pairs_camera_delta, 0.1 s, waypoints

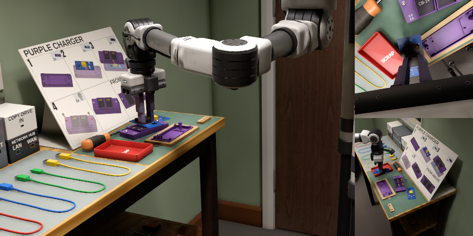R -82 -3 1548, 6 96 29, 78 -22 59, 17. Camera 518, -5 -96 -29

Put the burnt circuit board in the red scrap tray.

position x=-23 y=+8 z=-23 rotation rx=-1.1 ry=-22.9 rz=-6.4 grip=-7
